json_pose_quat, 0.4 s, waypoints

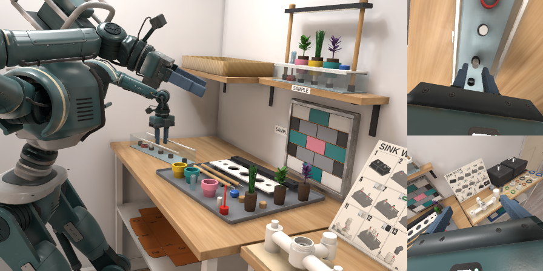R 480 -304 424, 91 7 -40, 8 -100 0, 110. L 231 569 62, 0 0 -100, 70 71 0, 32. Base. Camera 560 -1116 517, -8 97 -24, 99 9 5
{"right": {"position": [0.480, -0.304, 0.424], "rotation": [0.022, -0.837, -0.034, -0.546], "gripper": 0.110}, "left": {"position": [0.231, 0.569, 0.062], "rotation": [0.001, -0.379, -0.925, 0.002], "gripper": 0.032}, "base": [0.000, 0.000, 0.000]}

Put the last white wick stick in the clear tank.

{"right": {"position": [0.480, -0.303, 0.423]}, "left": {"position": [0.269, 0.520, 0.126], "rotation": [0.000, -0.379, -0.925, 0.003]}}
